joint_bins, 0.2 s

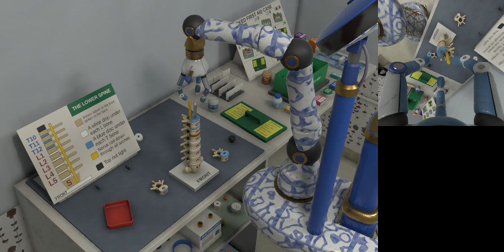R joints -7 6 0 87 0 88 18, 449 46 1184, -1 0 -100, 98 -20 -1, 53, tips 0 -34 147, 30 17 147, -30 17 146. Torso joints 521. Base. Camera -268 1214 2102, 43 -67 -61, -85 -53 -1

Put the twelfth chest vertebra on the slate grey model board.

128 128 128 132 128 124 128 95 128 128 128 128 128 128 128 128 128 128 128 128 128
